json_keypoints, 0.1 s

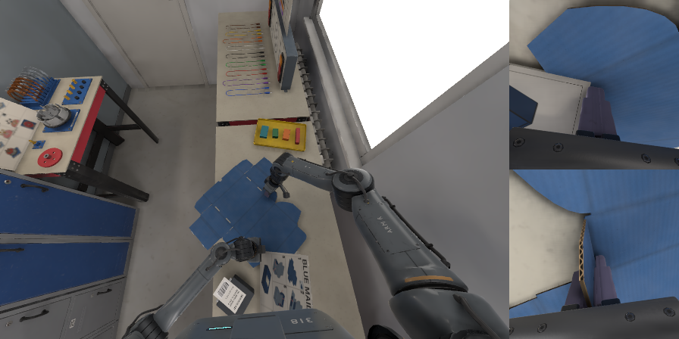R 449 -94 17, -20 22 -95, -61 73 30, 8. L 178 -36 33, -5 -38 -92, 100 -6 -3, 0. Base. Head -4 67. Camera 218 -4 924, 39 -3 -92, -7 -100 0
{"right": {"points": [473.7, -120.6, 131.2, 457.6, -103.9, 12.7, 440.7, -83.8, 21.0]}, "left": {"points": [184.4, 9.4, 143.4, 187.9, -36.9, 32.3, 168.0, -35.7, 33.0]}, "base": [0.0, 0.0, 0.000], "head": [-0.072, 1.174]}

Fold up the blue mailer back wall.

{"right": {"points": [482.1, -122.9, 133.6, 466.7, -106.0, 15.4, 454.3, -91.2, 20.8]}, "left": {"points": [173.8, 8.8, 139.7, 173.1, -36.3, 28.0, 153.1, -34.7, 29.3]}}
